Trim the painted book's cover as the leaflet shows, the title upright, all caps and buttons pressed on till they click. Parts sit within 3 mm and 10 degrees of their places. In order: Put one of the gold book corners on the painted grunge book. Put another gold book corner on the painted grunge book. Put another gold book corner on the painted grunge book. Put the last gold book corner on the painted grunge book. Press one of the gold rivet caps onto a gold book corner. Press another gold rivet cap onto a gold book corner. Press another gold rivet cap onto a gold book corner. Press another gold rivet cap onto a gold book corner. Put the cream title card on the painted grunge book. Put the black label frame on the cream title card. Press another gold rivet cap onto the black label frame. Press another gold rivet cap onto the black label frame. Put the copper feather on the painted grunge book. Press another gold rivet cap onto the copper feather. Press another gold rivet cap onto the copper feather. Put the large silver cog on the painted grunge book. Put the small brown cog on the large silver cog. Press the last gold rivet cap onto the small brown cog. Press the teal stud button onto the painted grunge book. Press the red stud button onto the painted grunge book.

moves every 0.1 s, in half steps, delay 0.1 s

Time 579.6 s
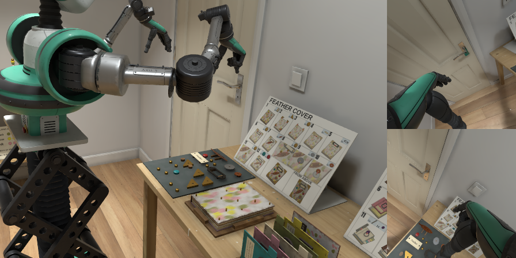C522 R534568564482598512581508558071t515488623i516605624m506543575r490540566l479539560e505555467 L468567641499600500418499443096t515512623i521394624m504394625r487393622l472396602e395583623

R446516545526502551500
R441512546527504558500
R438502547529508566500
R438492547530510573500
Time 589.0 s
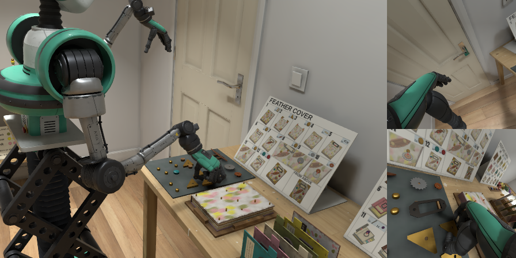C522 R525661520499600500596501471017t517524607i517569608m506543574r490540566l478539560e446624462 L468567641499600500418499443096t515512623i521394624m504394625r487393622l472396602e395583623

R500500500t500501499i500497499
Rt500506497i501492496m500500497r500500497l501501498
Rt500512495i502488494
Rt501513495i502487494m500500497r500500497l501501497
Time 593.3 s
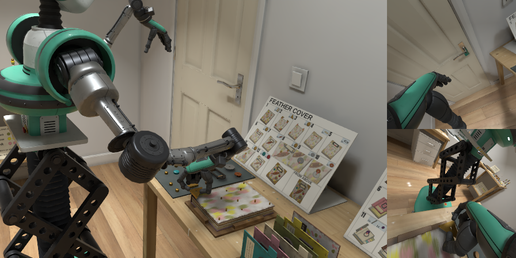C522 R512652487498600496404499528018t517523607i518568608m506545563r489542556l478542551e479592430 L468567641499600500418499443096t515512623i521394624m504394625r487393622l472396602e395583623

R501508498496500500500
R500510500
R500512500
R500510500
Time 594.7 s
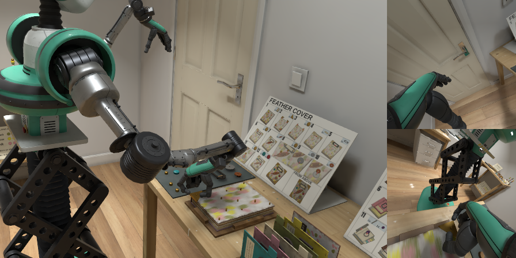C522 R512655487498600494404500528018t517523607i518568609m506545563r489542556l478542551e479593431 L468567641499600500418499443096t515512623i521394624m504394625r487393622l472396602e395583623

Rt499497500i499505500m500499504r500498502l500499501
Ri499504499m500499507r500498506l501498505
Rt500500499m500498507r500500505l500498504
Rm500500506r500500504l501498504
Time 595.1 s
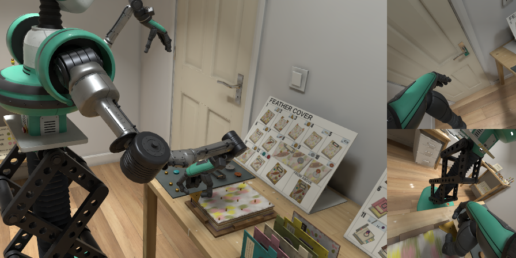C522 R512655487498600494404500528023t516520607i517573608m506543568r490540559l478540553e479593431 L468567641499600500418499443096t515512623i521394624m504394625r487393622l472396602e395583623

Ri499500500m500500505l501499504
R500494500r500500502l501500504
R500484500r500500502
R500480504r500500502l500500502
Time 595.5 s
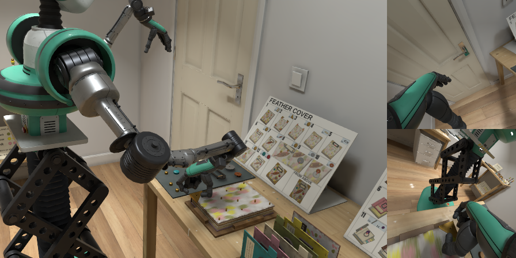C522 R512654487498600494404500528023t517520606i516574608m506543574r490541563l479539558e479593431 L468567641499600500418499443096t515512623i521394624m504394625r487393622l472396602e395583623

R499486511r500500502
R499494529r500500502
R495500554e515510532
R493500584502500501500r500499501e522514549
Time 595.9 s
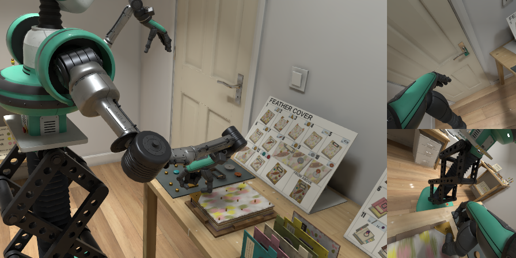C522 R512652491498600494404500528023t517520606i516574608m506543574r490541565l478539560e480594434 L468567641499600500418499443096t515512623i521394624m504394625r487393622l472396602e395583623

R492500610504500500500
R491500625
R490498631504502500500
R490498631
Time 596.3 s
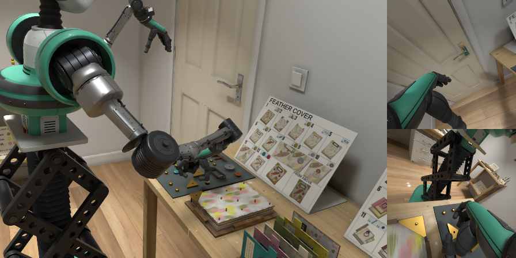C522 R511652510498600496404499528023t517520606i516574608m506543574r490540566l478539560e484598446 L468567641499600500418499443096t515512623i521394624m504394625r487393622l472396602e395583623

R491500630504500500500
R491500625505500498500
R492500619
R492506601
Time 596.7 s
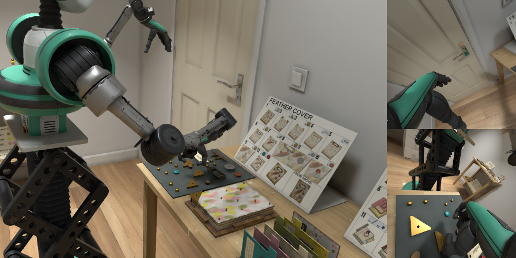C522 R509652541498600498404498528023t517520606i516574608m506543574r490540566l478539560e487600474 L468567641499600500418499443096t515512623i521394624m504394625r487393622l472396602e395583623

R494518573503502499500
R496526543
R500524518
R501516503
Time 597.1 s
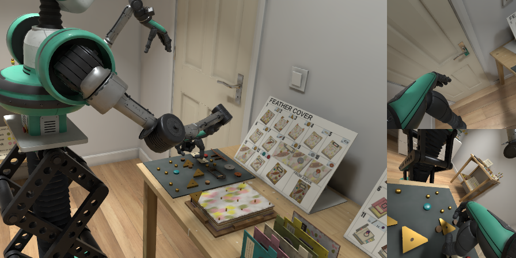C522 R508655554498600499404498529023t517520606i516574608m506543574r490540566l478539560e486599485 L468567641499600500418499443096t515512623i521394624m504394625r487393622l472396602e395583623

R501508498
hold
hold
hold
hold
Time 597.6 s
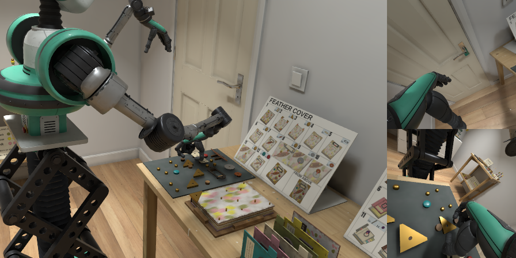C522 R508657555498600499404499529023t517520606i516574608m506543574r490540566l478539560e486600485 L468567641499600500418499443096t515512623i521394624m504394625r487393622l472396602e395583623

R499502497499498497500
R500506496498498495500
R499512497497498496500
R498516499
R500516500
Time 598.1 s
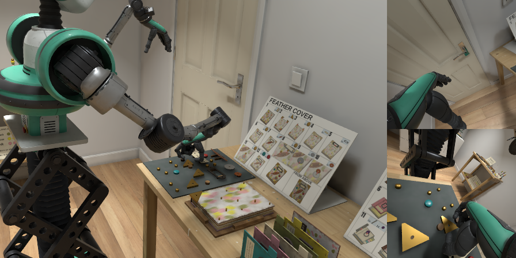C522 R508659554501600498404501528023t517520606i516574608m506543574r490540566l478539560e486600485 L468567641499600500418499443096t515512623i521394624m504394625r487393622l472396602e395583623

R501518498
R500512500
R500508500
hold
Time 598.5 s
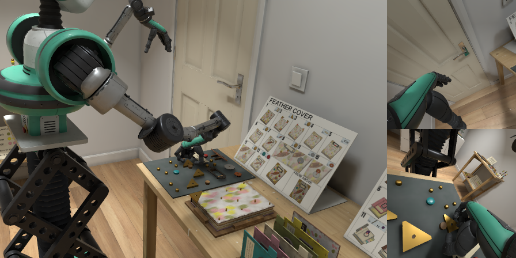C522 R508662554501600498404501528023t517520606i516574608m506543574r490540566l478539560e485600486 L468567641499600500418499443096t515512623i521394624m504394625r487393622l472396602e395583623

hold
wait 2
Rt500503500i500497500
Rt500505500i501495500
Rt500505500i501495500
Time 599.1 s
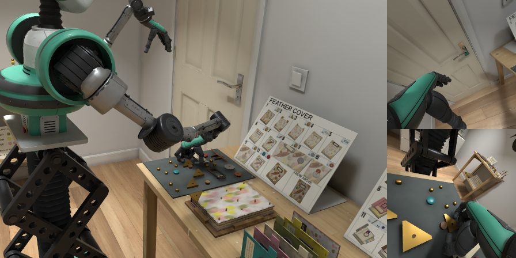C522 R508662554501600498404501528021t517522606i517572608m506543574r490540566l478539560e485600486 L468567641499600500418499443096t515512623i521394624m504394625r487393622l472396602e395583623

Ri501495500
Rt500500499i500498499
Rt500502498i500496498m500500499r500500499l501500499
Rt500503498i500496498m500500498r500501498l501501498
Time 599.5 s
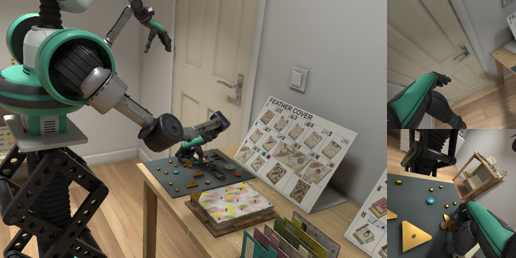C522 R508662554501600498404501528018t517523606i517569607m506543574r490540566l478539559e485600486 L468567641499600500418499443096t515512623i521394624m504394625r487393622l472396602e395583623

R500488500t500505499i501495499m500500497r500500497
R499474497m500500497r500500497l500500498
R501452489500504500500t500506499i501493498m500500497r500500497l500500498
R504438475500512500500t500507498i501492497l500500498
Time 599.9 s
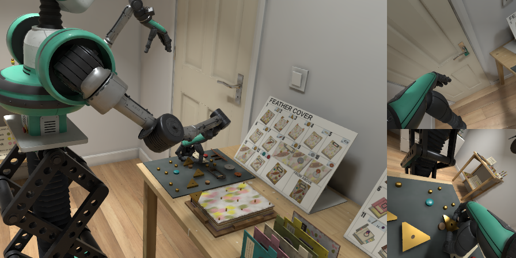C522 R508657553501600498404501529017t517524607i517569608m506543570r490540562l479539557e486600483 L468567641499600500418499443096t515512623i521394624m504394625r487393622l472396602e395583623

R511442452500522500500
R517460426500534500500t500509497i501491497m500501498r500501498l500501498
R523480402500544500500
R525494387502552501500t501510496i502490496m500501498
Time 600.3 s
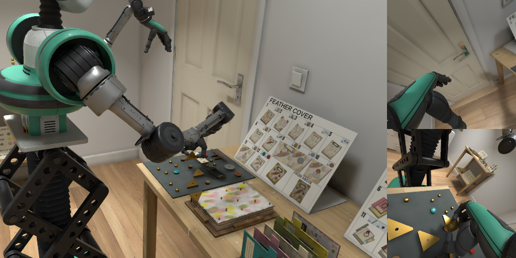C522 R511648539501600498413502550017t517524607i517569608m506544568r490541560l478540554e486602464 L468567641499600500418499443096t515512623i521394624m504394625r487393622l472396602e395583623

R527500379502554501500e473492363
R528500378501554503500t500512496i502488495m500500498r500501499l501500499
R527498379499554502500
R526498381500556500500t500513495i502487494m500500498r500501498l500500498
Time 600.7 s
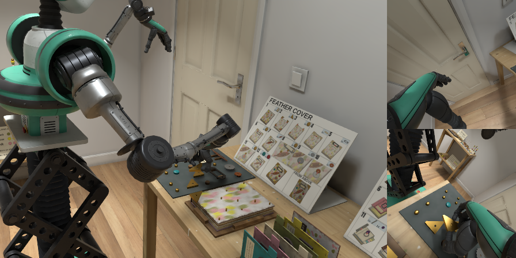C522 R517648514500600499439501579017t518524607i517569608m506544566r490542559l479541554e478599437 L468567641499600500418499443096t515512623i521394624m504394625r487393622l472396602e395583623

R526498381500556500500
R526500381502554501500t500514494i502486493l500501499
R528500382500554500500e439460422
R528500382499554502500t500515494i503485493m500501499r500501499l500501499e431478441
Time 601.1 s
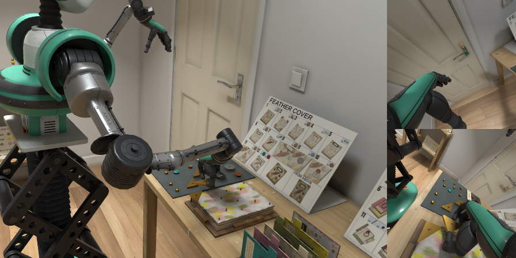C522 R522648490500600500475500597017t518524607i517569608m506544565r490542558l478541552e466589417 L468567641499600500418499443096t515512623i521394624m504394625r487393622l472396602e395583623

R527500379499554502500
R526502381499554502500
R524502391497550501500
R520504407497542501500
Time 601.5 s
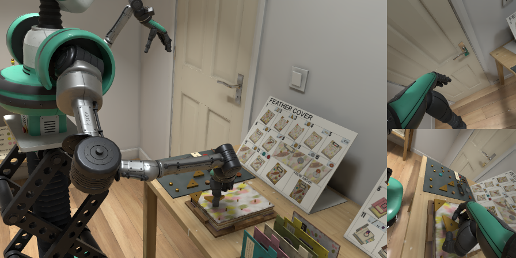C522 R527648466499600500513500599018t518524607i517568608m506545564r490543557l478542551e452589410 L468567641499600500418499443096t515512623i521394624m504394625r487393622l472396602e395583623

R514508433498530499500
R509512460500518500500
R503514481499508502500
R501516494
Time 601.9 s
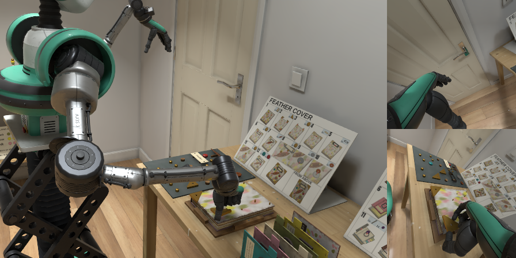C522 R529650456499600500528500596018t518524607i517568608m506545564r490543557l478542551e447590409 L468567641499600500418499443096t515512623i521394624m504394625r487393622l472396602e395583623

R500512500t500516494m500500499r500500499
R499504502498500499500
hold
hold
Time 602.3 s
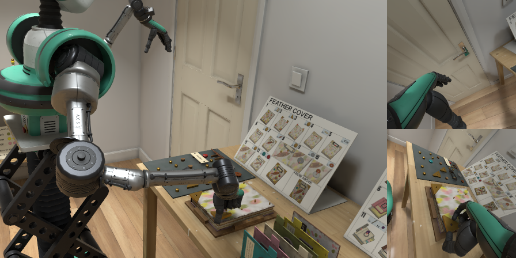C522 R529651456499600499528501596018t517524607i517569608m506545563r490543556l478542551e447591410 L468567641499600500418499443096t515512623i521394624m504394625r487393622l472396602e395583623

hold
R500500500
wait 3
R500500500501502507500
R501504498502504514500
R501508498503504513500
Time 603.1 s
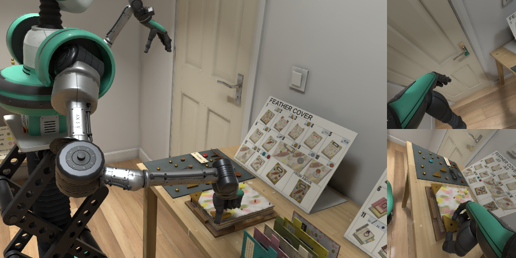C522 R529652456497600499529501596018t517524607i517569608m506545563r490543556l478542551e448591410 L468567641499600500418499443096t515512623i521394624m504394625r487393622l472396602e395583623

R498512499502504510500
R498514499e507496499
R500514500
R500510500
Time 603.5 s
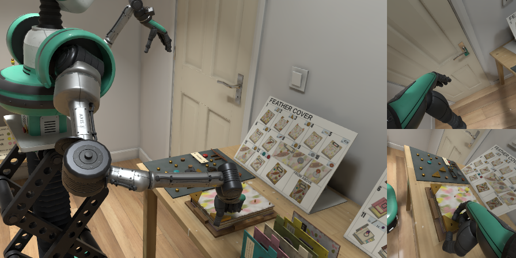C522 R529654456490599501531502595018t517524607i517569608m506545563r490543556l478542551e451590410 L468567641499600500418499443096t515512623i521394624m504394625r487393622l472396602e395583623

R500506500
hold
hold
hold
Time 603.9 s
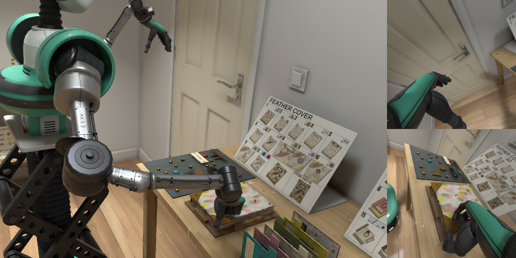C522 R529655456490599501531502595018t517524607i518569608m506545563r490543556l478542551e451590410 L468567641499600500418499443096t515512623i521394624m504394625r487393622l472396602e395583623

Rt500508497i501492497
Rt500501500i500499500
Rt500499500i500501500
Rt500498500i500502500
Rt500497500i500503500
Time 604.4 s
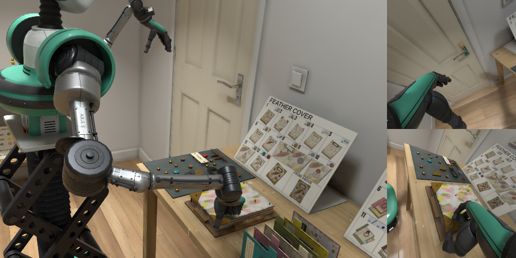C522 R529655456490599501531502595018t517523607i517569609m506545563r490543556l478542551e451590410 L468567641499600500418499443096t515512623i521394624m504394625r487393622l472396602e395583623

Rt499496500i499505500m500499503r500499502l500499502
Rt499498499i499504499m500499506r500497504
Ri499502499r500498506l501497503
Rm500500506r500499505l501498503
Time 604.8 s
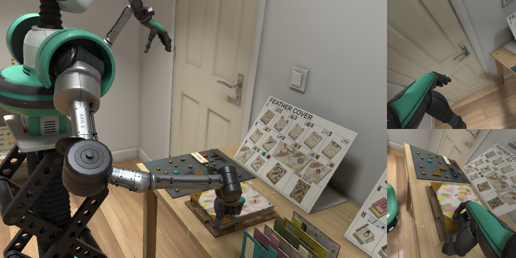C522 R529655456490599501531502595024t516520607i517574608m506544567r490541559l478541553e451590410 L468567641499600500418499443096t515512623i521394624m504394625r487393622l472396602e395583623

Rm500499505r500500504l501500502
R500492500r500500503l500500502
R500482500m500500503l500500502
R498476504500504500500r500500502
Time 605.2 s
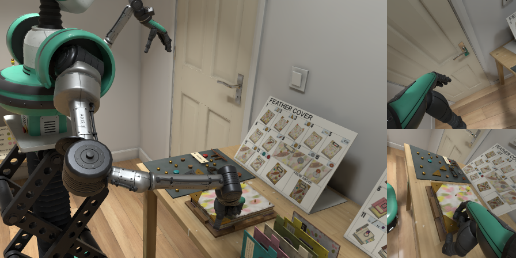C522 R529655456490599501531502595023t516520606i516574608m506543573r490540564l478539556e451590410 L468567641499600500418499443096t515512623i521394624m504394625r487393622l472396602e395583623

R496480512500510500500l500500502
R491488531498522499500
R481494555496540498500r500500501l501500502
R471498580496558498500e455522504
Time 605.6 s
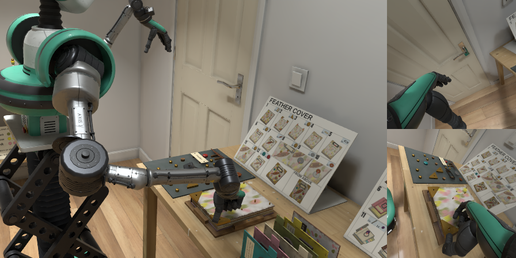C522 R528651460490600501542504591023t516520606i516574608m506544574r490540566l478539558e446590409 L468567641499600500418499443096t515512623i521394624m504394625r487393622l472396602e395583623

R467500597495570497500e452546520
R466498608495578497500e461564538
R466498613496582496500e471578562
R467498613496584496500e480592588
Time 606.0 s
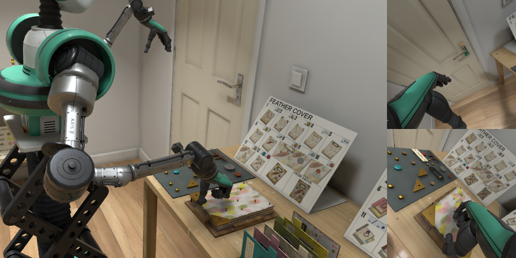C522 R521651480492600500581506559023t516520606i516574608m506544574r490540566l479539559e438602417 L468567641499600500418499443096t515512623i521394624m504394625r487393622l472396602e395583623

R468500616496588494500
R468502612496586494500
R469502605497580496500
R473510589496568498500
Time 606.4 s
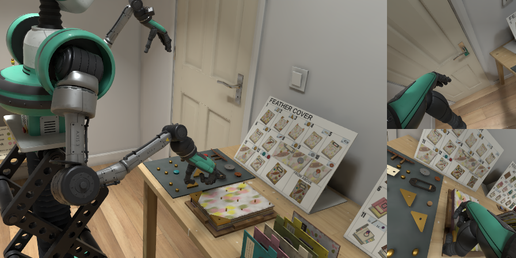C522 R515651504497600501600503502023t516520606i516574608m506544574r490540566l479539559e437620443 L468567641499600500418499443096t515512623i521394624m504394625r487393622l472396602e395583623

R480524566498548499500e505528592
R486532540498530499500e510512547
R494528517e508504515
R498518504500504500500e503500504
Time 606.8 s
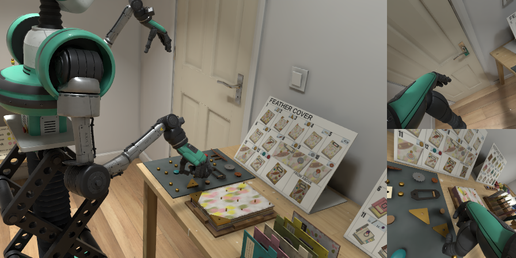C522 R512656516499600500596501470023t516520606i516574608m506544574r490540566l479539559e438624456 L468567641499600500418499443096t515512623i521394624m504394625r487393622l472396602e395583623

R500510500
hold
hold
hold
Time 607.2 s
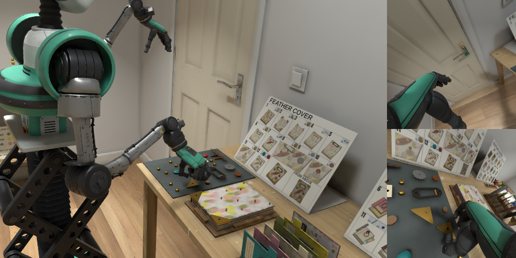C522 R512657517498600501595502470023t516520606i516574608m506544574r490540566l479539559e438624456 L468567641499600500418499443096t515512623i521394624m504394625r487393622l472396602e395583623

hold
R501502498
R501506498499500502500
R499512497
R500516500
R500518500
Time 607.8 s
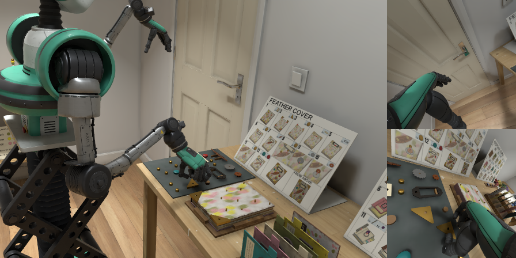C522 R512659516498600500595502470023t516520606i516574608m506544574r490540566l479539559e438624456 L468567641499600500418499443096t515512623i521394624m504394625r487393622l472396602e395583623

R500516500
R498512499
R500508500
hold
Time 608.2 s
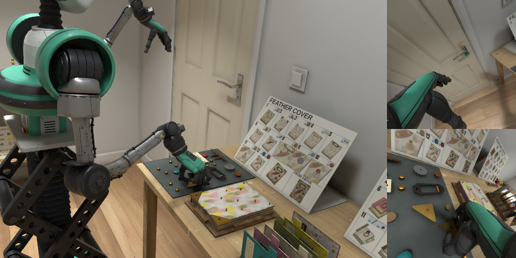C522 R512662516498600500595502470023t516520606i516574608m506544574r490540566l479539559e437624455 L468567641499600500418499443096t515512623i521394624m504394625r487393622l472396602e395583623

hold
hold
Rt501505500i501495500
hold
Ri501495500
